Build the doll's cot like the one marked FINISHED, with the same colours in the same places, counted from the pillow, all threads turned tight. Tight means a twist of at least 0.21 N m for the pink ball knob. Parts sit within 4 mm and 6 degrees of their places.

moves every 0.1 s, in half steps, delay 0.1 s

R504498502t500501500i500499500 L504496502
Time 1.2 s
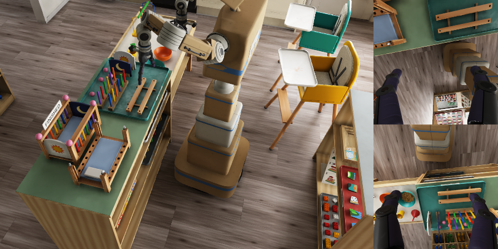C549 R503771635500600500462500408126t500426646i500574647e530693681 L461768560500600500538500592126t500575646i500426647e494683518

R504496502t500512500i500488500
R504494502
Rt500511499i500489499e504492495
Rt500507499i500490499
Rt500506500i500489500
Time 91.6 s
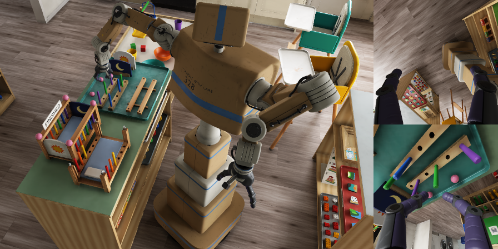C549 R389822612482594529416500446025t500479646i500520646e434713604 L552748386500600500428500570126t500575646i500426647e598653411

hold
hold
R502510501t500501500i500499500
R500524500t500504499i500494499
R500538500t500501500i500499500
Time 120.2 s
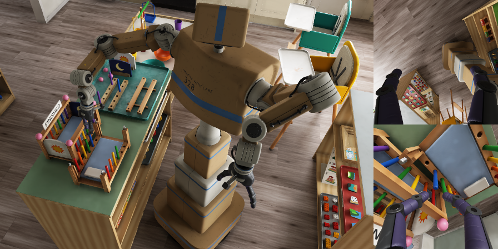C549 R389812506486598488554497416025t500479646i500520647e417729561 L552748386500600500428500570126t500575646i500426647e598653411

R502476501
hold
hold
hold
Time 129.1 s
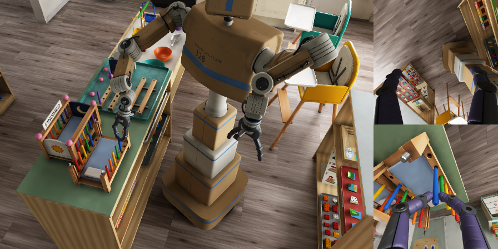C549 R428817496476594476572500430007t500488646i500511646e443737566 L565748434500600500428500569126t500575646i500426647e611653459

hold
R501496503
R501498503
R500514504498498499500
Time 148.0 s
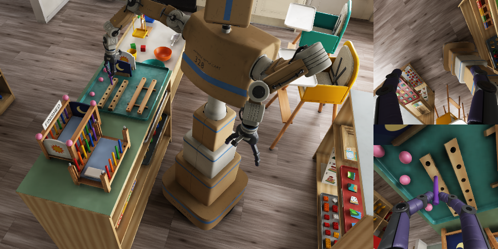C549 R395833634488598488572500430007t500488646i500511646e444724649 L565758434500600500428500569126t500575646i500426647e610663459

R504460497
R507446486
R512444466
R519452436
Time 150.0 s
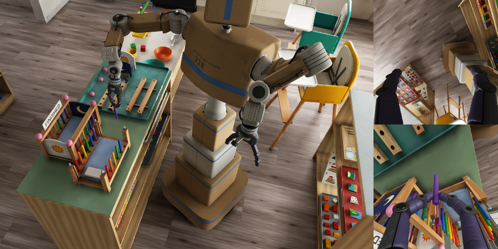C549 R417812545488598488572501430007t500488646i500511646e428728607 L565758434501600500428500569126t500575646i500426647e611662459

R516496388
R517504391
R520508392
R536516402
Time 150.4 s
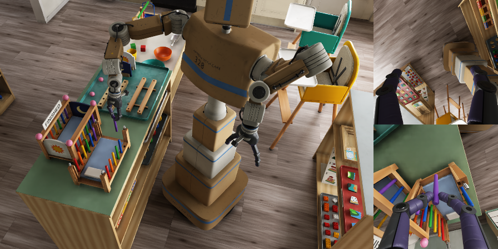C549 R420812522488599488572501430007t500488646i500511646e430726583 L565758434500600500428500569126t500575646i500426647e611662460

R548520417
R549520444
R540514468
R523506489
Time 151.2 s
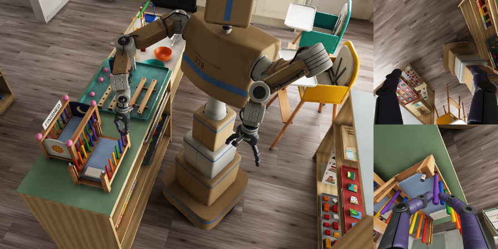C549 R431817505487598488572501430007t500488646i500511646e439731564 L565758434500600500428500569126t500575646i500426647e611663460

hold
R502508505
R500524509
R500534509
R500534504
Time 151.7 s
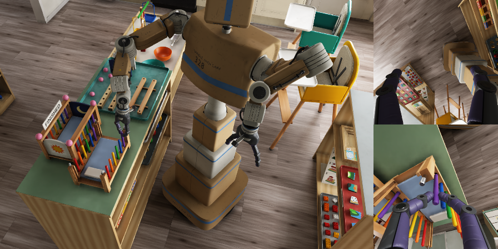C549 R431821506488598488572501430007t500488646i500511646e439732564 L565758434500600500428500569126t500575646i500426647e611663460

R500524504
R500510504
hold
hold
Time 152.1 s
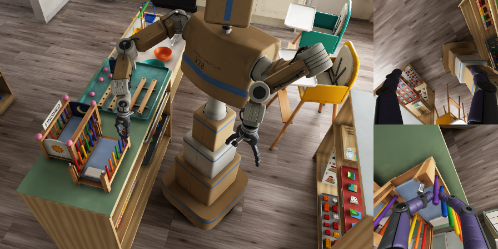C549 R430825506487598488572501430007t500488646i500511646e440735564 L565758434500600500428500569126t500575646i500426647e611663460

Rt500504499i500494498
Rt500501500i500499500
Rt500498500i500502500
Rt500497500i500503500
hold
Ri500502500
Rt500499500
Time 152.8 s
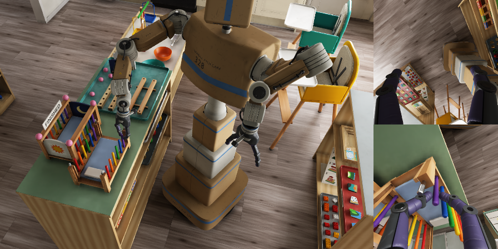C549 R430825506487598488572501430012t500485646i500514646e440735564 L565758434500600500428500569126t500575646i500426647e611663460

Rt500499500i500501500
R501484503t500494500i500506500
R501462503
R500440504
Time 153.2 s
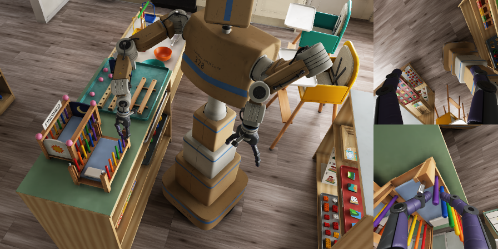C549 R430825506488598488572501431016t500483646i500516647e440735564 L565758434500600500428500569126t500575646i500426647e611663460

R500426509500502500500e488454506
R498430532501506498500e480444519
R492454569501514498500e469448547
R488478600502518496500e463466573
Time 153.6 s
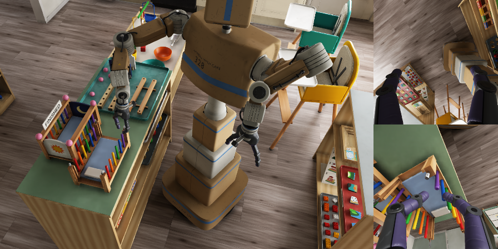C549 R430811508487598488571500429025t500479646i500521647e436726567 L565758434500600500428500569126t500575646i500426647e611662459

R485492615504522495500e468474582 L500496504
R485502619504522495500e473486589
R485504619502524496500e478496593
R485506619502524496500
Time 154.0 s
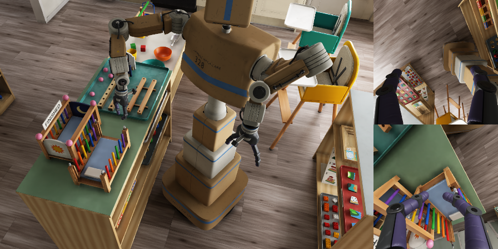C549 R427809529487599491560500420026t500479646i500521647e429720584 L565758434500600500428500569126t500575646i500426647e611662459

R484506618503522495500
R484506618504522495500
R486506617504522497500
R486504617502524496500
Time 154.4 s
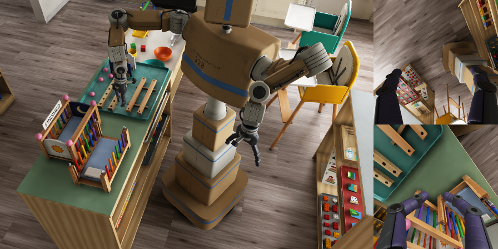C549 R423811553489599494546500411026t500479646i500521647e427721606 L565758434500600500428500569126t500575646i500426647e611663459

R486504617502522496500
R486506617502522496500
R485506615502522496500
R485506615502524496500
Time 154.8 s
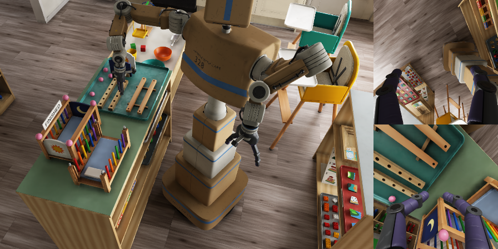C549 R420812578491600497531500405026t500479646i500521647e432722628 L565758434500600500428500569126t500575646i500426647e611663459

R486506617502524496500
R486504617502522496500
R485504615502522496500
R485504615502522496500
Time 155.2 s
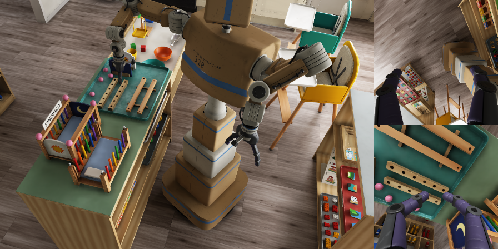C549 R417814602493600499515500401026t500479646i500521647e442722646 L565758434500600500428500569126t500575646i500426647e611663459

R486504617502524496500
R485504615501524498500
R487504616501522498500
R486504617501522498500e528502524
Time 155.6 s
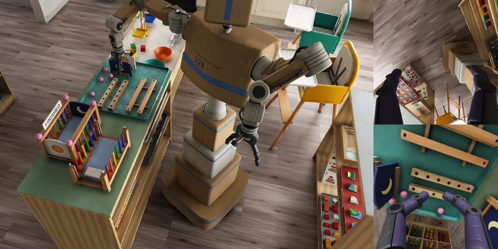C549 R413816625496600500499500400026t500479646i500521647e451720657 L565758434500600500428500569126t500575646i500426647e610663459

R486504613502522496500e520504514
R486506613500524496500e508506506
R488504614501522498500
R490502595501518498500
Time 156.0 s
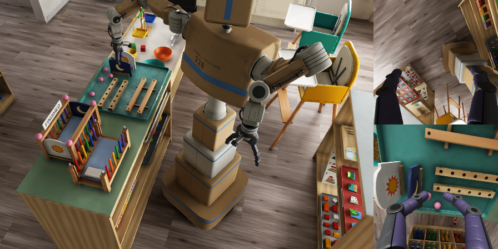C549 R410817649499600500482500402026t500479646i500521647e456721660 L565758434500600500428500569126t500575646i500426647e610663459

R493500570501514498500
R495498538502508501500
hold
R503496504
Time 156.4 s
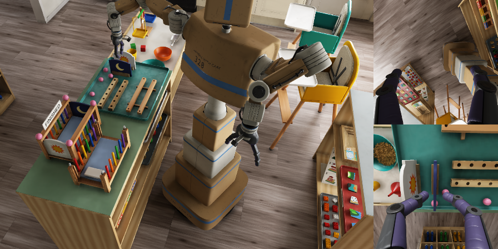C549 R408818664500600500473500404026t500479646i500521647e455721659 L565758434500600500428500569126t500575646i500426647e610663459

R503496499500500500500
R503498499
R503498499
hold
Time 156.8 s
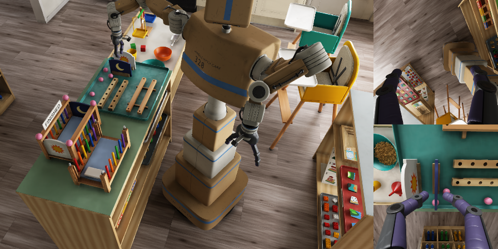C549 R407818665500600500472500404026t500479646i500521647e454721659 L565758434500600500428500569126t500575646i500426647e610663459

R504506500500498500500t500503499i500497499
R508524497500494500500t500510497i500487496
R506546496t500503499i500497499
R504564497t500509497i500486495
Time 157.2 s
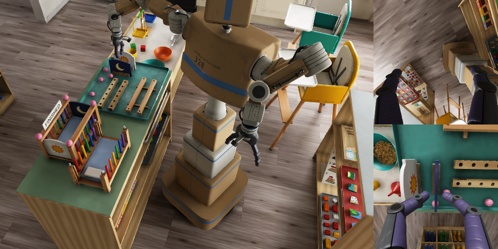C549 R408821665500600500474500403019t500482645i500518646e454721659 L565758434500600500428500569126t500575646i500426647e610663459

R500572500t500497502i500504502
R502572501t500505499i500493498
R504556502t500505498i500492497
R506536501t500498501i500504502
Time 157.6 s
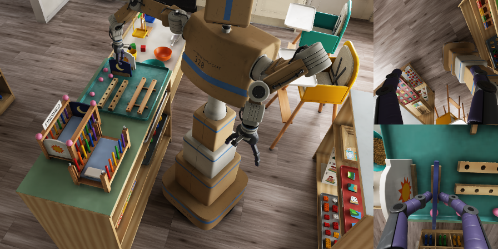C549 R408835664501600500475500403010t500486645i500512645e447725652 L565758434500600500428500569126t500575646i500426647e610663459

R504518500t500497502i500505503
Rt500505499i500494499
R503500499t500515493i500479490
R501498498499498502500t500521489i500470483
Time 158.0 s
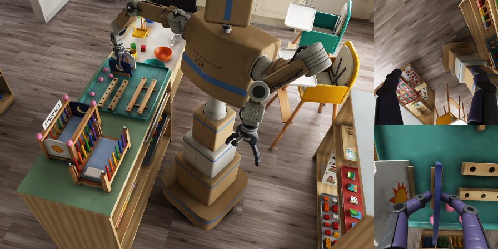C549 R408841664501600500475500403010t500486645i500513646e444727648 L565758434500600500428500569126t500575646i500426647e611663459

Rt500501500i500498500
Rt500508497i500487494
Rt500516492i500476487
Rt500519491i500473485
hold
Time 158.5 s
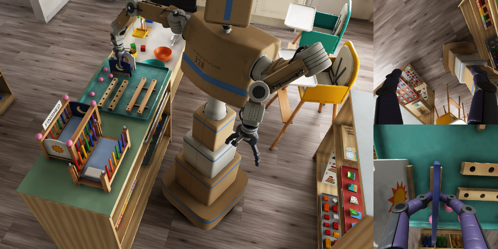C549 R408841664500600500476500403002t500490644i500508644e444727648 L565758434500600500428500569126t500575646i500426647e610663459

R502490501
R502482501t500518491
R503468499
R504456500
R505448480
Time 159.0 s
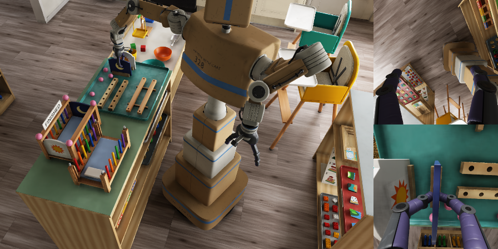C549 R408839664500600500476500403002t500490644i500509645e445726650 L565758434501600500428500569126t500575646i500426647e610663459

R508448446
R508452413e516482518
R509456398
R509460389
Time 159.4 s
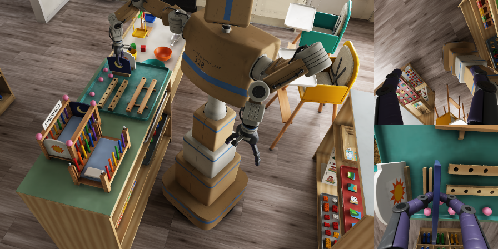C549 R409829655499600500476500403002t500490644i500509645e451722656 L565758434501600500428500569126t500575646i500426647e610663459

R508462386
R508466384
R510468390
R509468387
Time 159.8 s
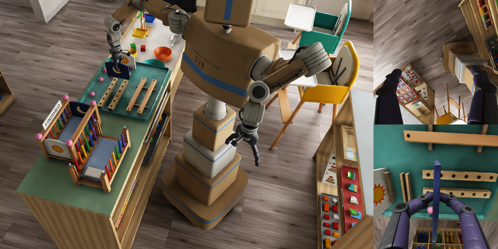C549 R410822632500600500476500403002t500490644i500509645e449721655 L565758434501600500428500569126t500575646i500426647e610663459

R509468387
R509470383
R509470387
R509470387
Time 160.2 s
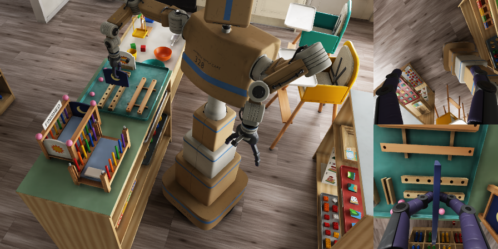C549 R412816608500600500476500403002t500490644i500509645e441722646 L565758434501600500428500569126t500575646i500426647e610663459

R510470385e453494418
R509470387e457490413
R509470387e461484406
R509472387e468474399 Le498504499
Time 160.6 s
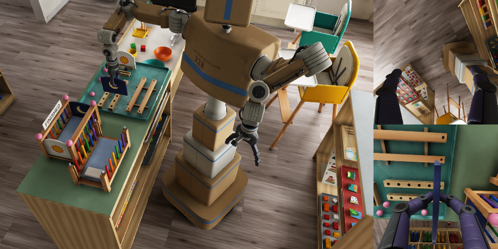C549 R413811585500600500476500403002t500490644i500509645e432721630 L565758434501600500428500569126t500575646i500426647e610662459

R509470387e476466391
R508470384e484460384
R509470387e493464388
R509470387e502474388
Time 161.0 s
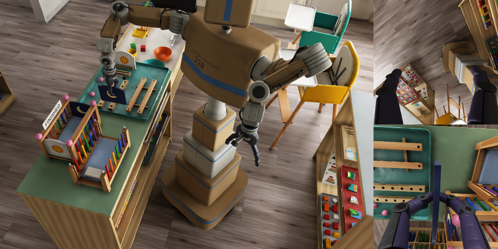C549 R415805562500600500476500403002t500490644i500509645e427715609 L565758434500600500428500569126t500575646i500426647e611663460

R509470387
R509470389
R509472393e529486388
R509476407e535482399
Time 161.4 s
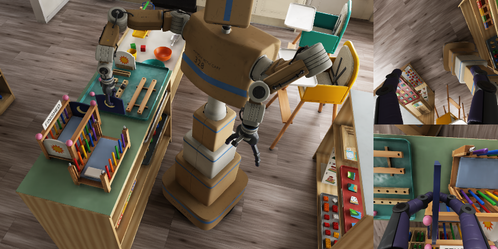C549 R416800538500600500476500403002t500490644i500509645e429711586 L565758434500600500428500569126t500575646i500426647e611663460

R508480433e531486426
R505486462
R502492487
hold
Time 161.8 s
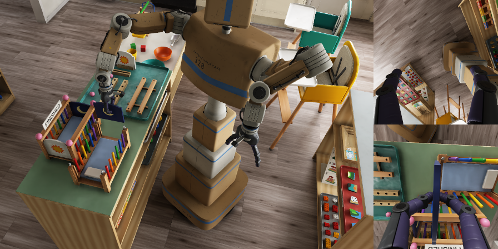C549 R417796523500600500476500403002t500490644i500509645e435708571 L565758433500600500428500569126t500575646i500426647e611663460

hold
hold
hold
R502498505
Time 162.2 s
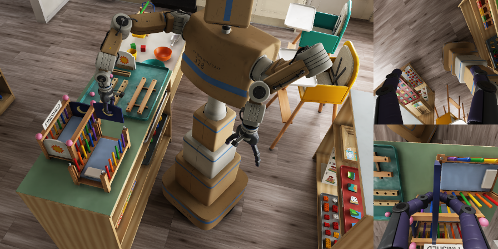C549 R417796522500600500476500403002t500490644i500509645e435708570 L565758434500600500428500569126t500575646i500426647e611663460

R501500507
hold
hold
hold
hold
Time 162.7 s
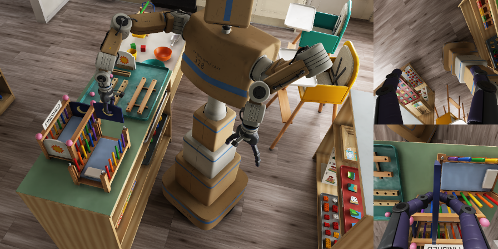C549 R417797523500600500476500403002t500490644i500509645e435708571 L565758434500600500428500569126t500575646i500426647e611663460

R501498498
R501498494501500503500
R501498494
R501498494
R501498494499500502500
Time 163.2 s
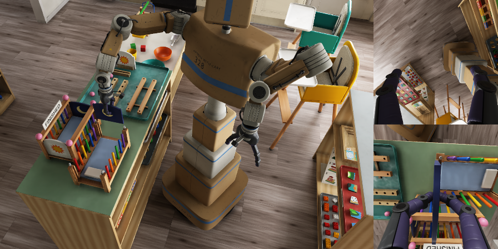C549 R417797522499600500476500403002t500490644i500509645e436708569 L565758434500600500428500569126t500575646i500426647e611663460

R502498492
R501498494501500503500
R500500496501500503500
R503504499
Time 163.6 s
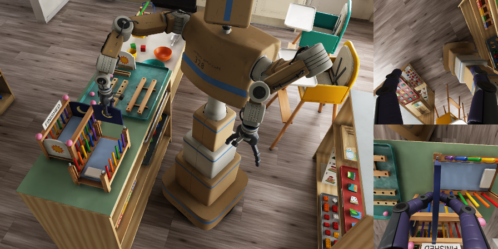C549 R416797520498600501476500403002t500490644i500509645e437709567 L565758434500600500428500569126t500575646i500426647e611663460

R502508501
R501510503
R501508503
R503508504
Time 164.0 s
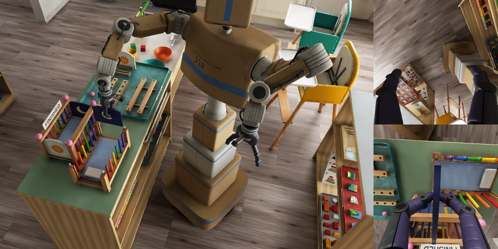C549 R416799519497600501476500403002t500490644i500509645e437710566 L565758434500600500428500569126t500575646i500426647e611663460

R503508504
R503508504
R501508503
R501508503
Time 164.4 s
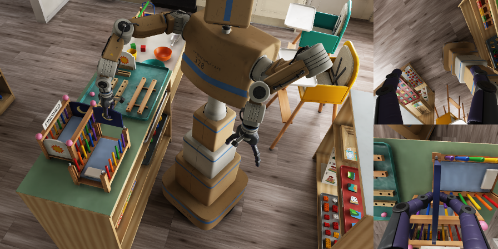C549 R416801519497600501476500403002t500490644i500509645e437711566 L565758434500600500428500569126t500575646i500426647e611663460

R502510505
R502508505
R503508504
R501508503
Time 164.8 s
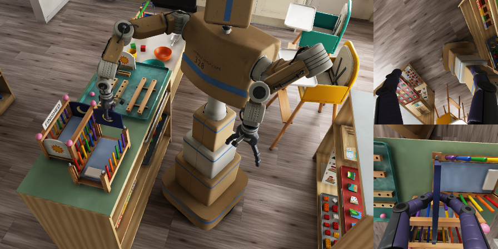C549 R416804519497600501476500403002t500490644i500509645e437713565 L565758434500600500428500569126t500575646i500426647e611663460

R501508503
R501508503
R503508504
R502510505
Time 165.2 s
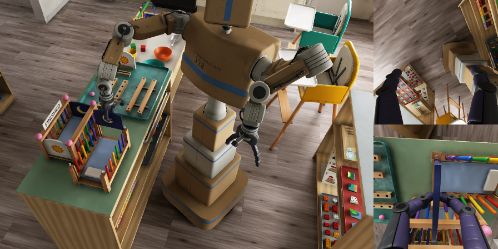C549 R416806519497600501476500403002t500490644i500509645e437714565 L565758434500600500428500569126t500575646i500426647e611663460

R500494504
hold
hold
hold
